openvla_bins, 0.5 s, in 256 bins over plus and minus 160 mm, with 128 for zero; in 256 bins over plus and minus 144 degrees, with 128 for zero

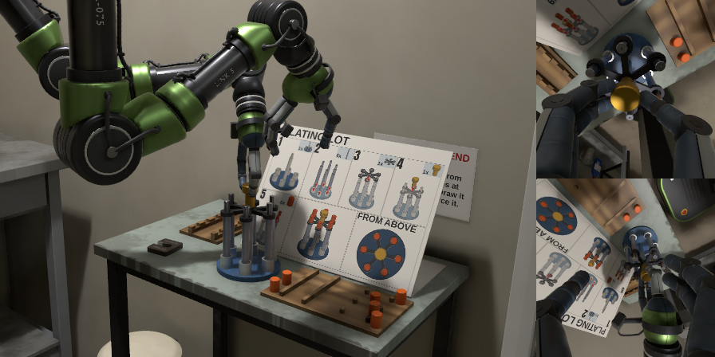R 57 -65 1122, -11 85 51, -94 9 -34, 85, tips 0 -51 146, 12 51 147, -12 51 146. L -36 14 1254, -3 95 32, 20 32 -92, 25, tips 0 23 144, 12 -20 146, -12 -20 146. Camera 1389, 3 -96 -28

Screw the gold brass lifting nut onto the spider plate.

128 128 128 128 128 128 172 128 128 128 128 128 128 128 128 128 129 128 128 129 97 119 63 128 139 131 128 118 130 128 120 130
